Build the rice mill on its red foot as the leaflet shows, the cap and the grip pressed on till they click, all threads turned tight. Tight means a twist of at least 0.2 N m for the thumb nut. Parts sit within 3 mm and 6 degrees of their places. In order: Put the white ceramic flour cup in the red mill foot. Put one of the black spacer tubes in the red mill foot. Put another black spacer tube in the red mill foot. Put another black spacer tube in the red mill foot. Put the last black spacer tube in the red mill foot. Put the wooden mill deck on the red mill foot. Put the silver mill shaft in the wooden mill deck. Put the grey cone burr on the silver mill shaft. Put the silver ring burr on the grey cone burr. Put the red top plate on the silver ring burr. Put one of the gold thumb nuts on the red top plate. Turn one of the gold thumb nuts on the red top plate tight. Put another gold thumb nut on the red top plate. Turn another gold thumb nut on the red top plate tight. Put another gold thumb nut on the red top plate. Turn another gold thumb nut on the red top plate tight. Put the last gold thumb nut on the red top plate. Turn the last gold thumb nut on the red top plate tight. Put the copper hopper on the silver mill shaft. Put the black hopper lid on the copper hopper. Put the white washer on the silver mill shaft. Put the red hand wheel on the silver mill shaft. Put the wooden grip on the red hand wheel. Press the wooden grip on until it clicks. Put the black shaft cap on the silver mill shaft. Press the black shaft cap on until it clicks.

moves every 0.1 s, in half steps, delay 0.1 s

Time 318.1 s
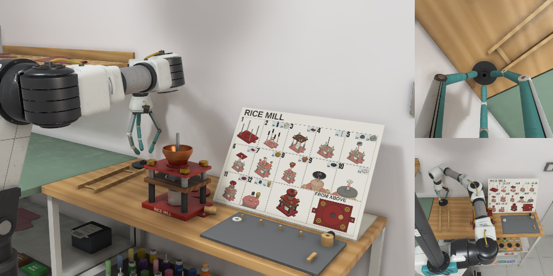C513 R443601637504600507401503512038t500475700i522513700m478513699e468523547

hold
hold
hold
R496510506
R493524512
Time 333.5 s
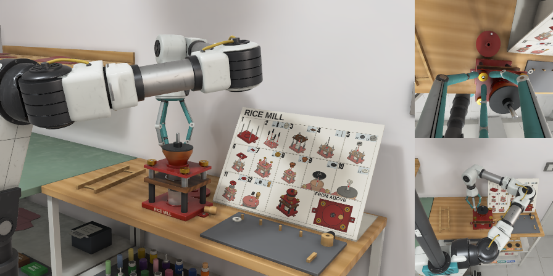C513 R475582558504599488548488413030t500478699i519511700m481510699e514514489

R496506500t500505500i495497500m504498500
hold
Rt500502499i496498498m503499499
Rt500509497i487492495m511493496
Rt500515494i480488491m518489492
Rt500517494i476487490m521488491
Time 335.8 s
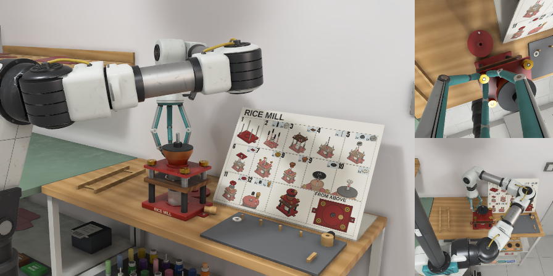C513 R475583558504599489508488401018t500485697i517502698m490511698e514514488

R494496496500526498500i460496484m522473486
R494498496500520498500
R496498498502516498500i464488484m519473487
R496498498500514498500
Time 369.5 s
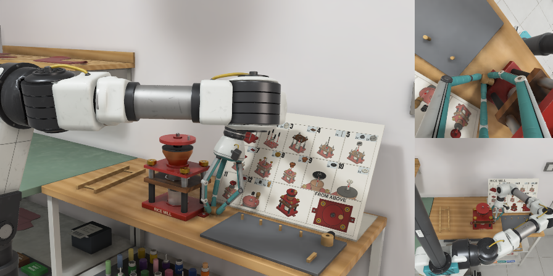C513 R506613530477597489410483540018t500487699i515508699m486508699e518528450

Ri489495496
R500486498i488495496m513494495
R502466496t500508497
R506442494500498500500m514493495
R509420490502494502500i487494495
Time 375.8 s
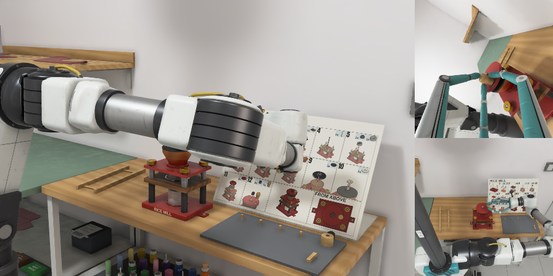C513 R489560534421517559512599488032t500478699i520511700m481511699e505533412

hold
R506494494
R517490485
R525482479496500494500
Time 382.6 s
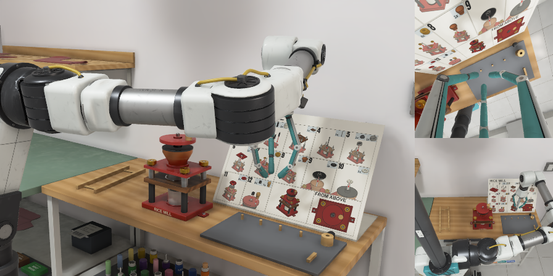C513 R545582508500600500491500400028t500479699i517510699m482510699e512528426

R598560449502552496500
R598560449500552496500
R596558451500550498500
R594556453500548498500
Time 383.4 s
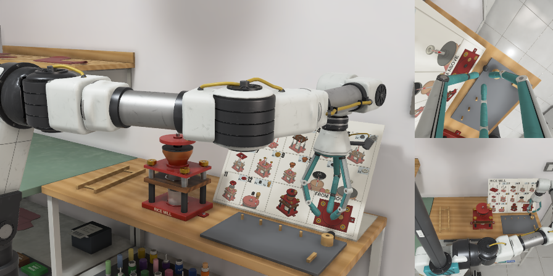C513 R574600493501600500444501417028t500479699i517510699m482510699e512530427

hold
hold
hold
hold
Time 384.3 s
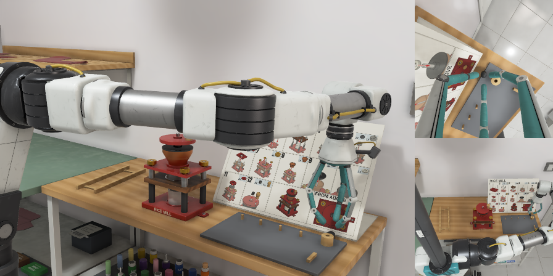C513 R576606493501600500441501419028t500479699i517510699m482510699e513530428

R496540500
hold
hold
Rt500503500i498498500m502499500
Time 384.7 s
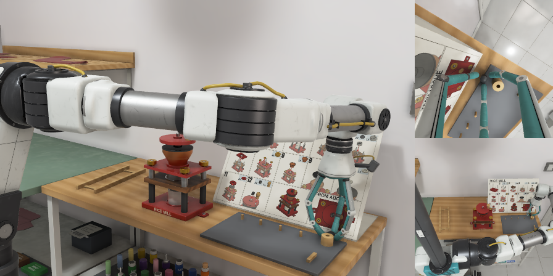C513 R576612493500600500441500419028t500479699i517510699m482510699e513531428

Rt500505500i496497500m504498500
Rt500505500m504498500
Rt500505500i496498500m504498500
Rt500505500i496498500m504497500
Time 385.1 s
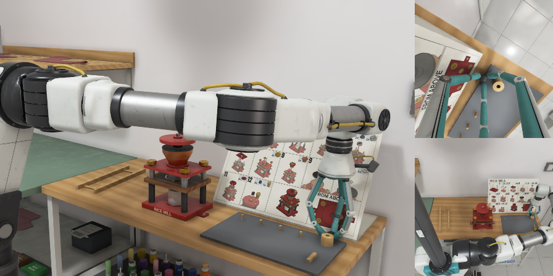C513 R576612493501600500441500419017t500485699i513507700m486508699e513531428

Rt500505500i496498500m504497500
Rt500502499i497498499m503498499
Rt500507497i490494496m509495496
Rt500512495i484491493m515491493
Rt500514495i482490492m517490492
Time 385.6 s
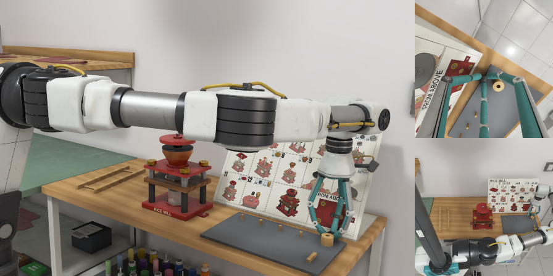C513 R576612493501600500441500419013t500488699i512507700m488507699e513531428

hold
Rt500512496i483490493
hold
hold
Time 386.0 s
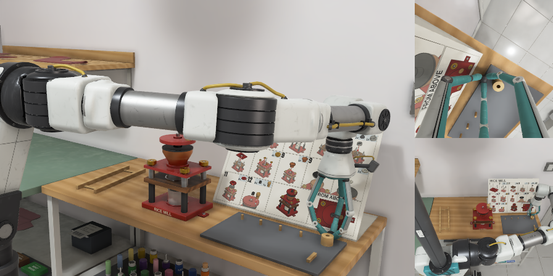C513 R576612493501600500441500419012t500488699i511506699m488507699e513531428

R488472503
R476448509500502500500
R449426525500504500500
R420418538500508500500
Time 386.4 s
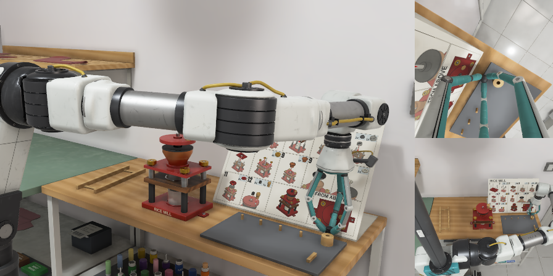C513 R573606494501600500441501420012t500488699i511506699m488507699e512530427

R398416551500510500500
R387416554498512500500
R385418556498512500500
R383418556500512502500
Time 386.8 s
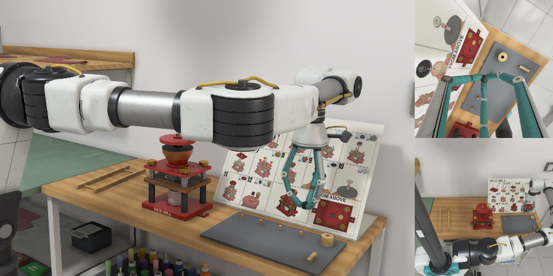C513 R556593503501600500436501423012t500488699i511506699m488507699e511529425

R383420556500512502500
R383420556500512502500
R385420556500512502500
R385420558500512502500
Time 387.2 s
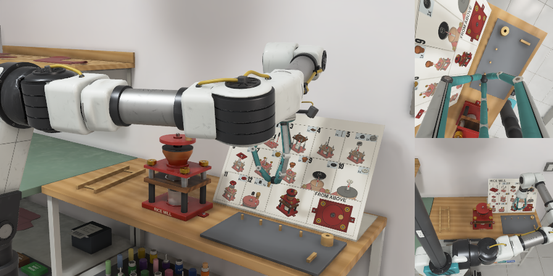C513 R538581512501600500431501428012t500488699i511506699m488507699e513527428

R385420558500512502500
R383420556500512502500
R383420556498512500500
R383420556500512500500
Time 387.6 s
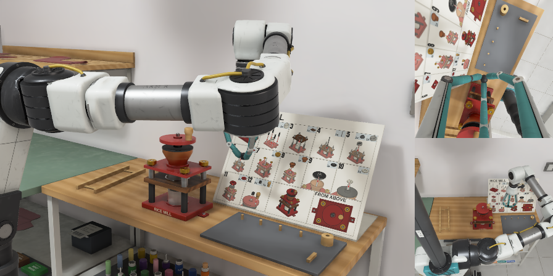C513 R522570520501600500427501432012t500488699i511506699m488507699e515525434

R383420558500512500500
R383422556500512502500e506442572
R383428558500512502500e502434576
R379440558500512502500e498434576
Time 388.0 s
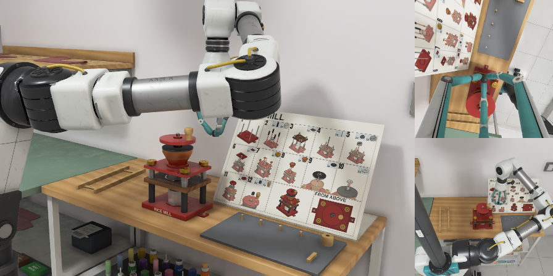C513 R501556531501600500422501438012t500488699i511506699m488507699e517516450

R375466558500512500500
R381494558500512500500
R410522543500510500500
R449540523
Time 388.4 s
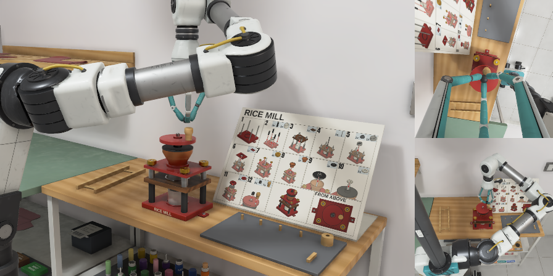C513 R483553540502600500418501443012t500488699i511506699m488507699e517509464

R478536507500502502500
hold
R496508500
hold
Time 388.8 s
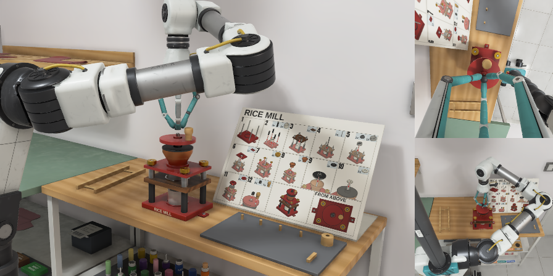C513 R480558541501600500417500444012t500488699i511506699m488507699e517511465

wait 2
R498498498
R498502498
R498506498m517491494
R498510500
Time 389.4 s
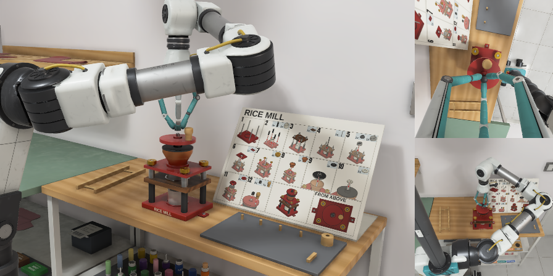C513 R480559541501600500417500444012t500488699i511506699m488507699e517511465

R498510500
R498510500
R498510498
R496510498
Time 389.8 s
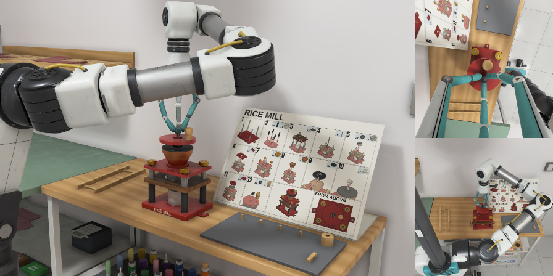C513 R481561541501600500417500444012t500488699i511506699m488507699e517512465

R496510500
R496506500
hold
hold
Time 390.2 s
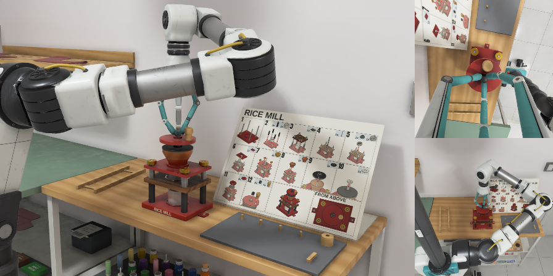C513 R481562541501600500417500444013t500488699i511506699m488507699e517513464

Rt500506498i491495497m509495497
Rt500501500i500500501m500500501
Rt500499500i501500500m499500500
Rt500498500i501501500m499501500
Rt500498500i501501499m499501499
Rt500497500i502501500m498501500
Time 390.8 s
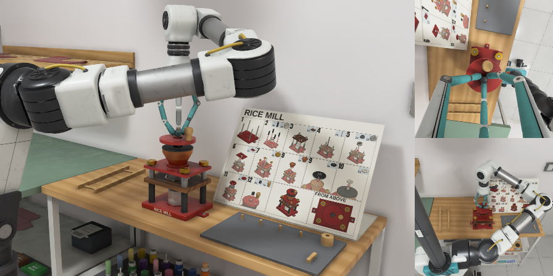C513 R481562541501600500417500444017t500486699i513507699m487508700e517513464

Rt500497500i503502500m498501500
Rt500497500m498501500
hold
hold
R498492500t500499500
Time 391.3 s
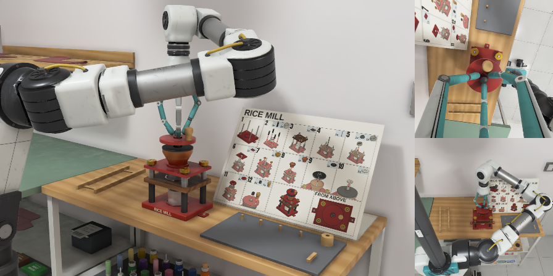C513 R481562541501600500417500444024t500482699i516509699m484510700e518513464

R498480500
R496472500t500502500i497498499m503498499
R494470500t500506498i492495497m508495497
R492476500t500500501i499499500m501499500
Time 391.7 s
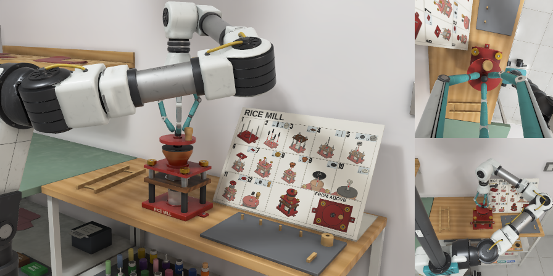C513 R481559541501600500417500444017t500484698i512507698m488507698e517512465

R494484498t500498501i503502501m497501501
Rt500498501
hold
Rt500505500i497498500m504498500
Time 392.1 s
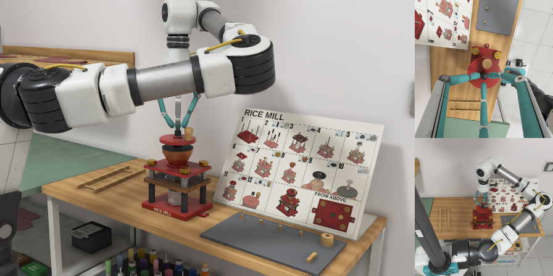C513 R480557541501600500417500444022t500483699i515509699m485508699e517511465

Rm504498500
Rt500505500i497498500m504498500
Rt500505500i497498500m504498500
Rt500505500i497498500
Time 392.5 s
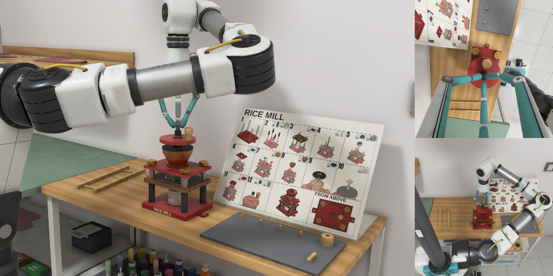C513 R480557541501600500417500444010t500490699i511506699m490506699e517511465

Rt500505500i497498500m504498500
Rt500505500i497498500m504498500
Rt500505500i497498500
Rt500503500i496498500m504498500
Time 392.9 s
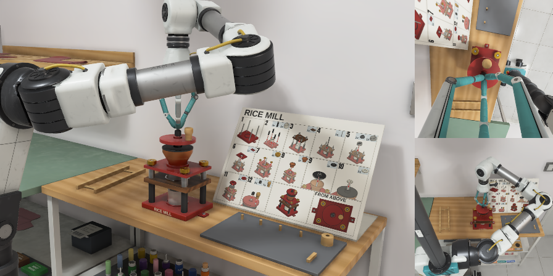C513 R480557541501600500417500444001t500496700i507504699m494504700e517511465

Ri496498500m504497500
Ri496498500
Rt500505498i496498498m504497498
Rt500507497i494496497m507495496
hold
Rt500506498
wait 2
R496500500
R496504500m506495498
R498508500m506496498
R498510500t500505498
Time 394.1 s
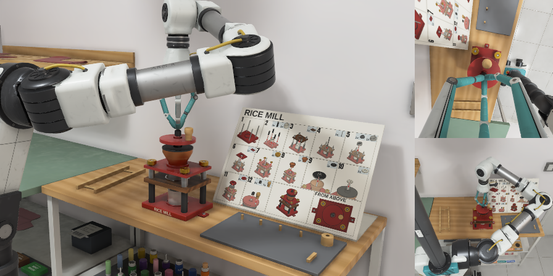C513 R480558541501600500417500444000t500496700i506504700m495504700e517511465

R498512500500500502500i494497498
R496514500t500508497i492495497m508494496
R498518500t500510497i490494496m510493496
R498522500
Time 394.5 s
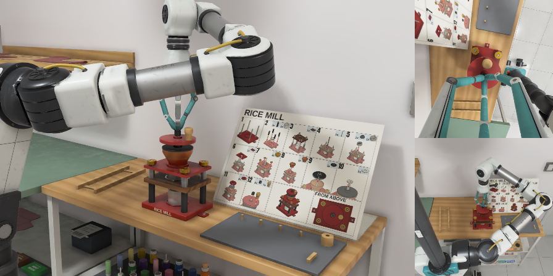C513 R480558541500600500417500444000t500496700i507504700m495504700e517512465

R498526500
R500530500
R500500500500500500500
hold
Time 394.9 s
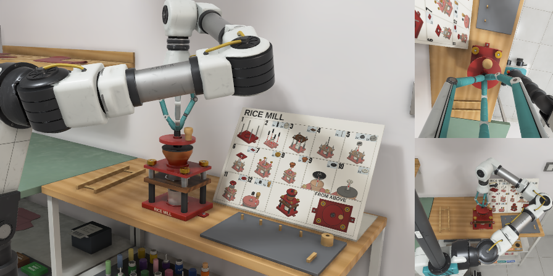C513 R480559541500600501417500444000t500496699i507504699m495504700e517512465

hold
hold
hold
hold
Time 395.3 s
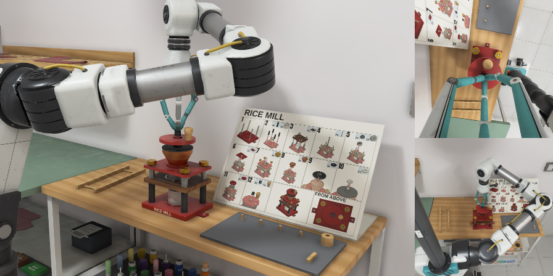C513 R480559541500600501417500444000t500497700i506504699m495504700e517512465

hold
R496500498
Rt500507497i492495497m509493496
R496496498t500502498i495497498m504496497
R496494498t500495499i502500499m498500499
R498488500t500496500i501500500m498500500
R498474498t500493500i505503500m494503500
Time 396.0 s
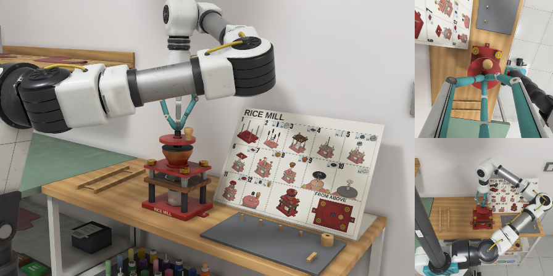C513 R480558541500600500417500444001t500493699i507504699m494504699e517512465

R504462494t500489501i509506501m490505501
R519454481t500488500i511506500m489506500
R535454470i507504500
R538462466
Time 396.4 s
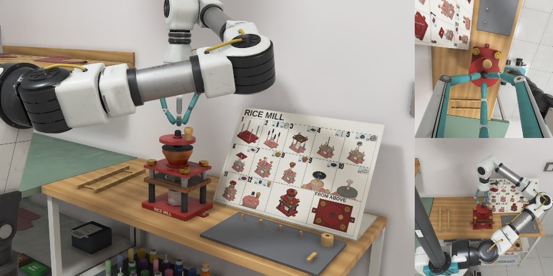C513 R482553540500600501417500444026t500480699i517509699m483510700e517511463

R533472470
R519482481
hold
R500496496498500498500
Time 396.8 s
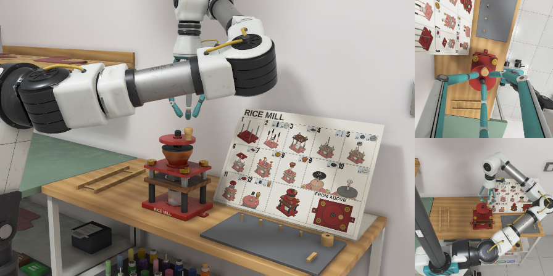C513 R488549535499600501417500444029t500479699i518510699m481511699e517511459

hold
hold
hold
R494478498t500497500i503502500m497502500e496482490
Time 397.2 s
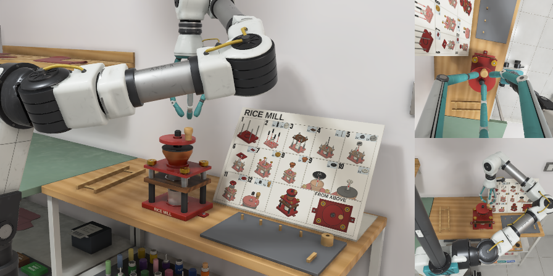C513 R488549535500600500417500444029t500479699i518510699m481511699e517511460

R490456495t500491500i508505500m493504500e491466488
R473432483t500486500i512507500m488507500e485446483
R452422470t500489500e481436475
R430426453i505503500e483446471
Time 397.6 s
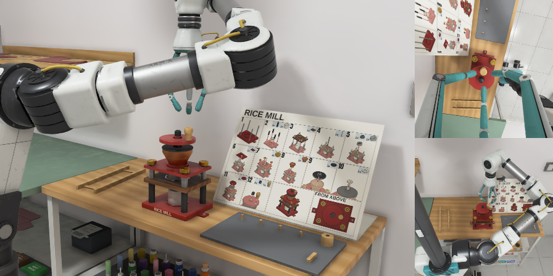C513 R486542534500600500417500444053t500467699i528516699m472516700e515503458

R415438442e485458471
R407450437
R409458438
R421466448
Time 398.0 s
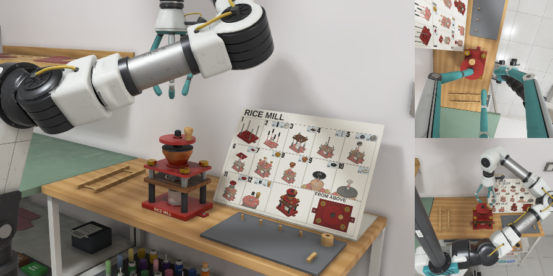C513 R473532525501600500417501444059t500464699i531518699m469518699e512496455

R440474461
R463484476
hold
hold
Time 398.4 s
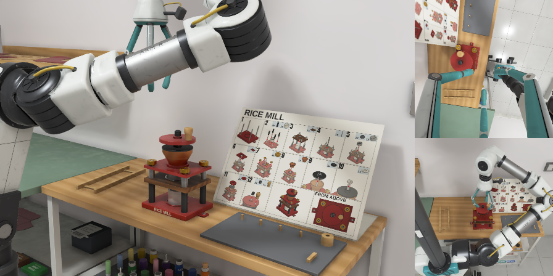C513 R465529519501600500417501444059t500464699i531518699m469518699e512494455

hold
hold
hold
hold
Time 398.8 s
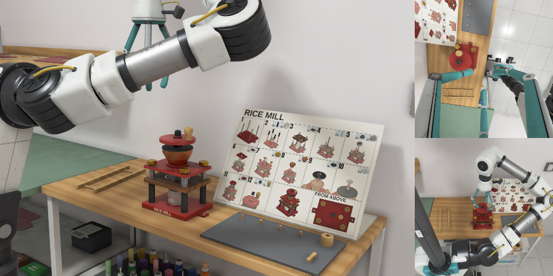C513 R464528519500600500417500444059t500464699i531518699m469518699e512494455

hold
hold
hold
hold
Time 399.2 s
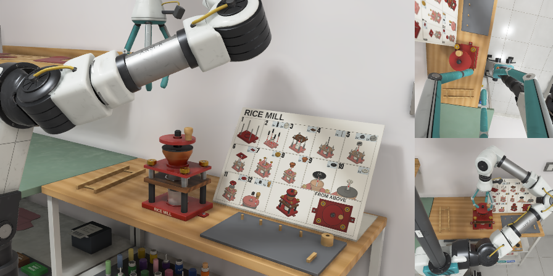C513 R464528519500600500417500444059t500464699i531518699m469518699e512494455

done
